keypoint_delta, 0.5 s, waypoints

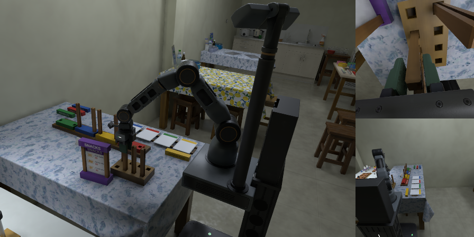R -200 673 1053, 0 100 -1, 39 1 92, 28. Base. Camera 839, 3 42 91, 100 -8 0

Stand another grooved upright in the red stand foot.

R501490500510500526489500475 B500500500
